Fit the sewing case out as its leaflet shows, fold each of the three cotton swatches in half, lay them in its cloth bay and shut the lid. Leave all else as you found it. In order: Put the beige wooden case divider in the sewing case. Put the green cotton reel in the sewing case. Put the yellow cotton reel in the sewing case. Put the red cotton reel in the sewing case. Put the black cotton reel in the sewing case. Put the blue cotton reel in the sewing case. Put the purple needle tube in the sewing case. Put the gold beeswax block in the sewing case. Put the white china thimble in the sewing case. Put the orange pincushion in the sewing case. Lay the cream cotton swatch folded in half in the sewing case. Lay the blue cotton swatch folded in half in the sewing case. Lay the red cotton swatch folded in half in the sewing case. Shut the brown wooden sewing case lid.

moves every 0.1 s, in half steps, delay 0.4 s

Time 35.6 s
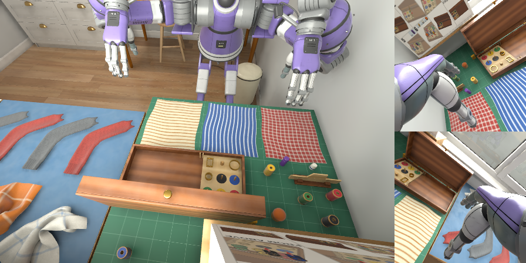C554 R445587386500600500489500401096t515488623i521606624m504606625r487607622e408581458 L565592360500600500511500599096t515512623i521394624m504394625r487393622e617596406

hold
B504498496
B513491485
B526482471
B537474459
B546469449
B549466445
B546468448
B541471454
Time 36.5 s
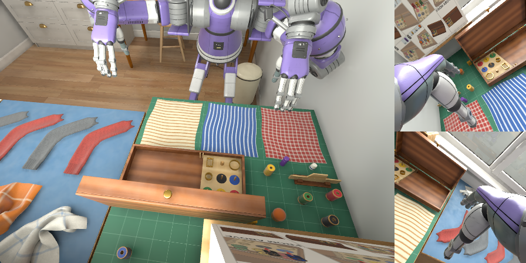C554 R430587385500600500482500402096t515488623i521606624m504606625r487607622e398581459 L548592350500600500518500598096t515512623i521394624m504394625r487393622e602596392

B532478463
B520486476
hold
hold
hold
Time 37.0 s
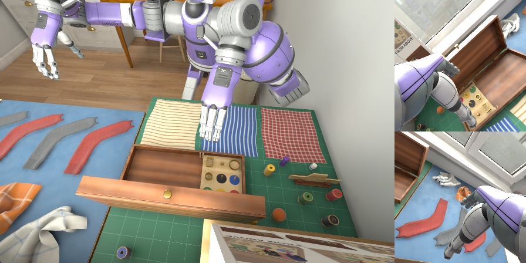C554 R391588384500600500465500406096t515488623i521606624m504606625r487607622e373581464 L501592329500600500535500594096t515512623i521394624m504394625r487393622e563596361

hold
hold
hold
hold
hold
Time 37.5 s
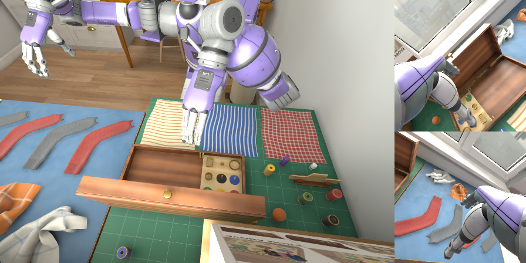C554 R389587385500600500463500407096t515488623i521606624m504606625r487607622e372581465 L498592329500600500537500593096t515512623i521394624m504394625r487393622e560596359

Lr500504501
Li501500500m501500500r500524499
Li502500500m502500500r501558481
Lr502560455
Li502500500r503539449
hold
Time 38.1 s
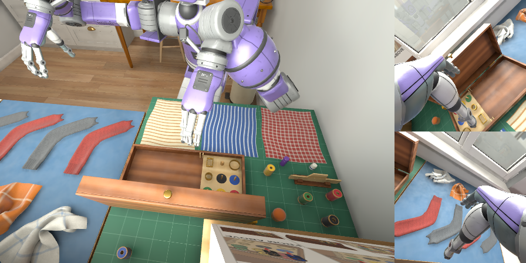C554 R388587385500600500463500407096t515488623i521606624m504606625r487607622e372581464 L497592329500600500537500593096t515512623i521394624m504394625r487401622e559596359

Lr501500485
Lr500500495
L506504498r500499497
L524514496500498500500e533500510
L543526493500494500500e564496521
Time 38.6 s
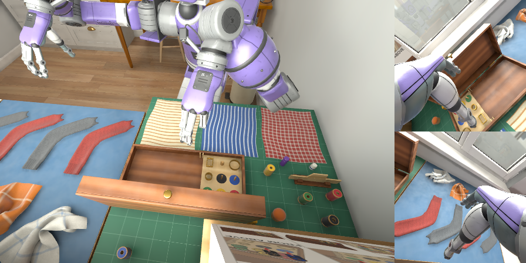C554 R388587385500600500463500407096t515488623i521606624m504606625r487607622e371581464 L497592329500600500537500593096t515512623i524395624m506394625r490460569e559596359

L567538490500492500500e595490536
L580546487500492500500e605488549
L586550485500492500500e598498556
L586550485500490500500e588506559
L587552487500490500500
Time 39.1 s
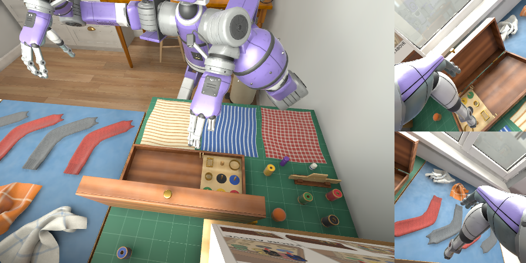C554 R388587385500600500463500407096t515488623i521606624m504606625r487607622e372581464 L506597327500600500533500594096t515512623i524395624m506394625r490459566e571596363

L584550486500490500500
L578546488500492500500
L567540490500494500500
L552530492500494500500
L536520493
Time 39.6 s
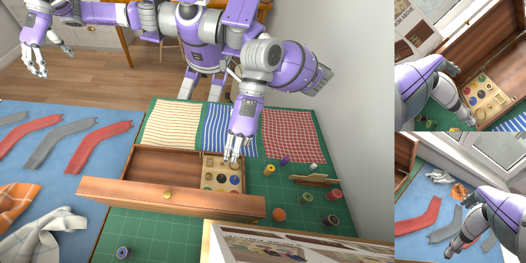C554 R388587385500600500463500407096t515488623i521606624m504606625r487607622e371581464 L528611323500600500525500597096t515512623i524395624m506394625r490459566e594596379

L517510496
hold
hold
L522500498500496500500t500499500i500503501m500501500
L546500494500494500500t500494501i500510501m500507500
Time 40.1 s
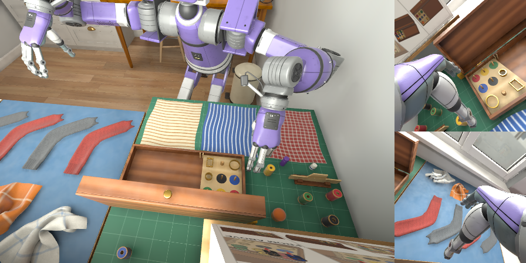C554 R388587385500600500463500407096t515488623i521606624m504606625r487607622e371581464 L540618322500600500522500598096t515512623i524395624m506394625r490459566e603593389

L573500491500492500500t500489501i500515501m500512500
L586502490500492500500t500486501i500512500m500512500
L598504489500492500500t500487500i500510500m500512500
L598504489500492500500t500488500i500511500m500512500
L598504489500494500500t500488500i500510500m500512500
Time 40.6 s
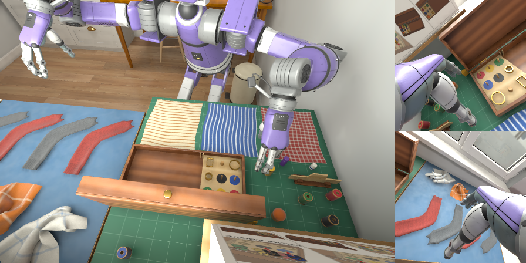C554 R388587385500600500463500407096t515488623i521606624m504606625r487607622e372581464 L548618321500600500518500598089t515506624i524405626m506400625r490459566e606589394

L595506489500496500500t500494500i500504500m500505500
L599510488500496500500t500496500i500502500m500505500
L595514489t500497500i500503500m500502500
L584520491t501487499i499508499m500507499r500500498
L573528491t500498500i500502500m500502500r500501500
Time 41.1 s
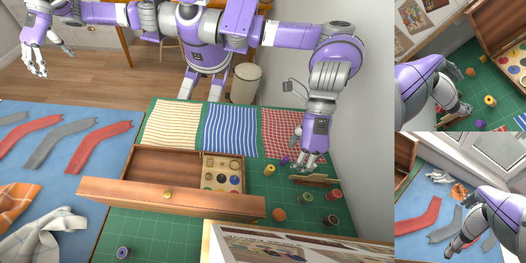C554 R388587385500600500463500407096t515488623i521606624m504606625r487607622e371581464 L574619318500600500512500599054t515488624i524420626m506418625r490459566e612578408

L555530493t500502500i500498500m501500500
L537522495r500500501
L521512499
hold
hold
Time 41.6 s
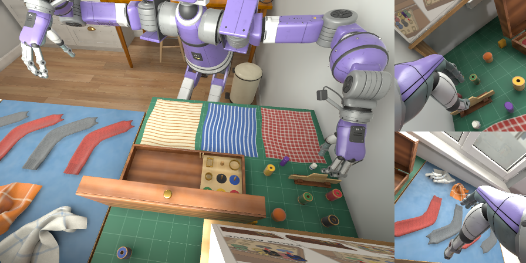C554 R388587385500600500463500407096t515488623i521606624m504606625r487607622e371581464 L594625315500600500511500599045t515483624i524423625m506422625r490460566e613575412

L500500500
L500502500t500496500i500503500m500503500
L502510499t500491500i500508500m500508500
L502518496t500488500i500512500m500512500
L502530496t500495500i500502500m499502500
L503538498t501485497i499507499m499506498r500500498
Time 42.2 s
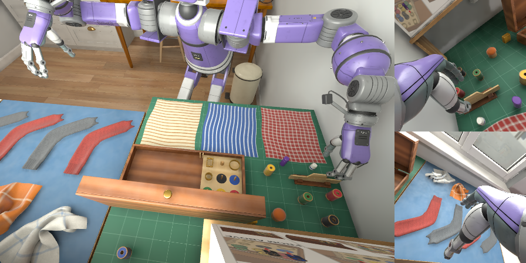C554 R388587385500600500463500407096t515488623i521606624m504606625r487607622e372581464 L597626315500600500511500599049t515485624i524422625m507421625r490460566e613575412

L503542498t500499500i500503500m500503500r500500501
L503540498t500495499i500504499m500504499r499500500
L501542497500502500500t501485496i499510498m500509498r500500498
L500540500t500501500i500501500m500500501r500500501
L500530500t501492498i500505499m500504499r500500499
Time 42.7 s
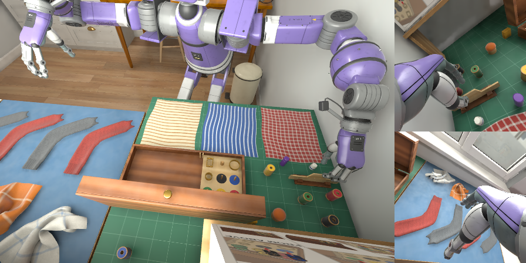C554 R388587385500600500463500407096t515488623i521606624m504606625r487607622e372581464 L598634314500600500511500599022t516469623i523433625m506432624r490460565e613576411

L500520500t499510503i501495502m500496502r500500502
Lt499507502i501496501
hold
hold
hold
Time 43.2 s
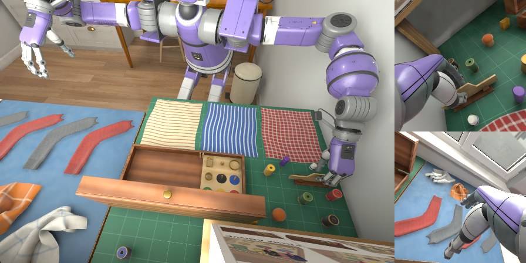C554 R388587385500600500463500407096t515488623i521606624m504606625r487607622e372581464 L598643314500600500512500599012t516465622i523438624m506437624r490460565e613578409

hold
L503500501
hold
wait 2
Lt500494500i500505500m500505500
hold
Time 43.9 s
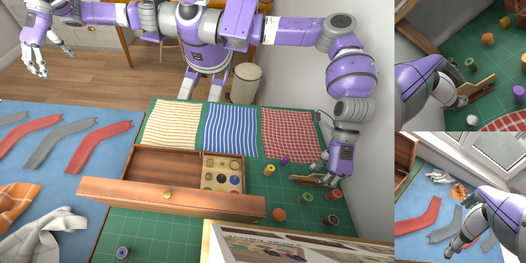C554 R388587385500600500463500407096t515488623i521606624m504606625r487607622e372581464 L598643314500600500512500599024t515472624i524433625m506434625r490460566e613578409

Li500506500m500506500
Lt500495500i500506500m500506500
Lt500496500i500506500m500506500
Lt500496500i499506500m500506500
Lt500496500i499506500m500506500
Lt500496500i500506500m500506500
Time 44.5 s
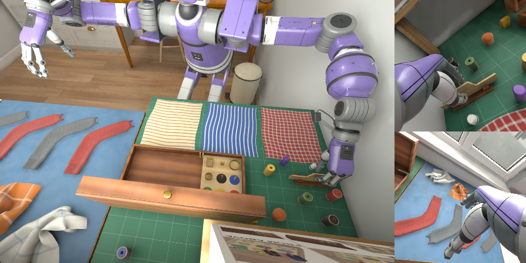C554 R388587385500600500463500407096t515488623i521606624m504606625r487607622e372581464 L598643314500600500512500599013t515467624i524439626m506439626r490460566e613578409

Lt500497499i500503499m500502499
Lt501488495i499505497m500505496r500500498
Lt502480492i497508496m499508495r500500497
Lt503478491i497509496m499509495
Li497510496m499510495r500500497
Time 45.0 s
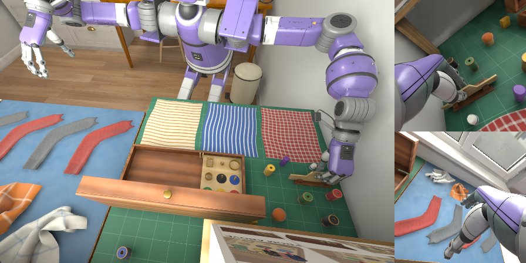C554 R388587385500600500463500407096t515488623i521606624m504606625r487607622e372581464 L598643314500600500512500599001t515463625i524447626m506447627r490460566e613578409

Lr500500497
L500496500t503481492
L500492500r500500497
L500486500
L500482500r500499497
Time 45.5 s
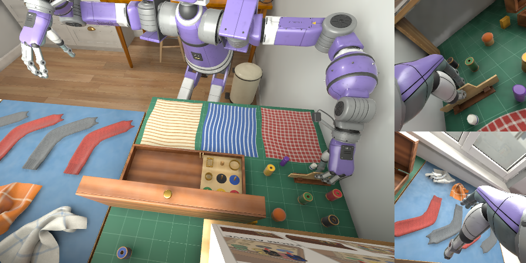C554 R388587385500600500463500407096t515488623i521606624m504606625r487607622e372581464 L598643314500600500512500599000t515460624i523447625m506447625r490460563e613578409

L500480500
L500480500
L500480500r500499498
L500478500
L500482500
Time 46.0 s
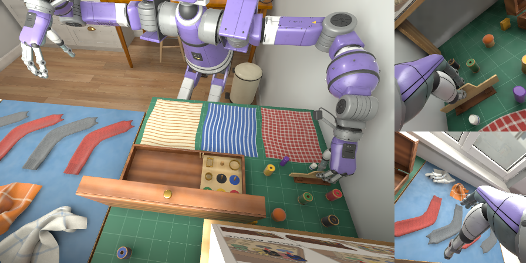C554 R388587385500600500463500407096t515488623i521606624m504606625r487607622e372581464 L598640314500600500512500599000t515460624i523447625m507447625r490459558e613577410

L500488500
L500494500
hold
hold
L500498500
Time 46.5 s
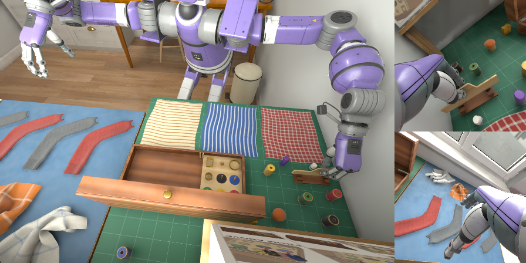C554 R388587385500600500463500407096t515488623i521606624m504606625r487607622e372581464 L598635314500600500512500599000t515460624i523447625m507447625r490458556e613576411

L496482500
L488466500500504500500
L469460503500512500500
L448462505500520500500
L438474507500528500500
L435486506500530500500
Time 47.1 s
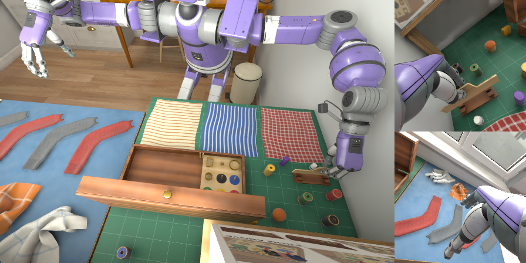C554 R388587385500600500463500407096t515488623i521606624m504606625r487607622e372581464 L598632314500600500512500599000t515460624i523447625m507447625r490458556e613576411

L437494505500532500500
L437494505500532500500
L438494507501532502500
L439496506501532502500
L438498507500532500500
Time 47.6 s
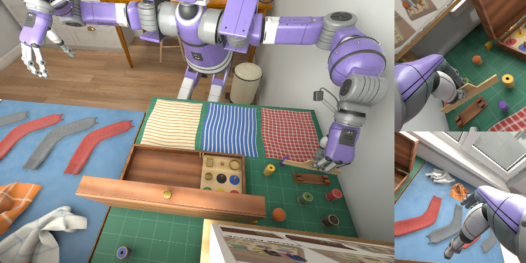C554 R388587385500600500463500407096t515488623i521606624m504606625r487607622e372581464 L584625316500600500533500594000t515460624i523447625m507447625r490458556e613577409

L437500505500532500500
L435500506500532500500
L437500505501532502500
L438500504501532502500
L437500502500532500500
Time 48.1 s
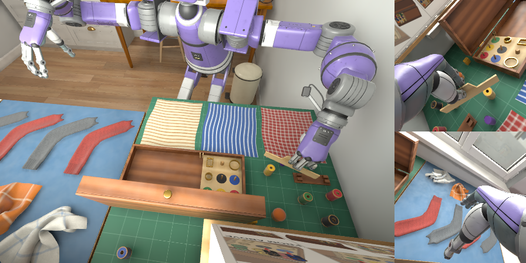C554 R388587385500600500463500407096t515488623i521606624m504606625r487607622e372581464 L567624317501600500559500581000t515460624i523447625m507447625r490458556e611583403

L436500501500530500500e476528459
L436500501500532500500
L438500500500532500500
L436502501501532502500
L433502500501530502500
